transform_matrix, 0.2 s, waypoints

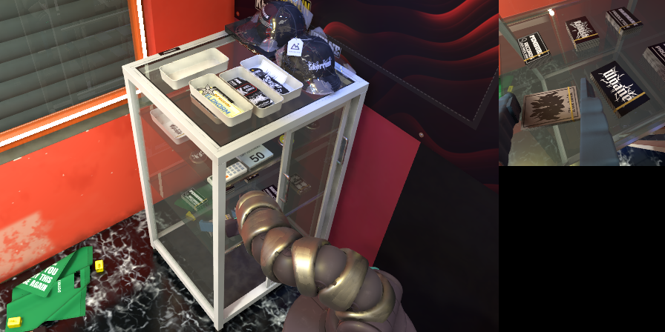R 222 695 24, 27 74 -62, 96 -29 7, 110. Camera -498 -210 1417, 47 54 -70, 78 -62 5
matrix: 0.132 0.955 0.266 0.222 0.613 -0.289 0.735 0.695 0.779 0.066 -0.624 0.024; gripper: 0.110

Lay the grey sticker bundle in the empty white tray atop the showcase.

matrix: 0.133 0.953 0.273 0.220 0.609 -0.295 0.736 0.696 0.782 0.068 -0.619 0.024; gripper: 0.088
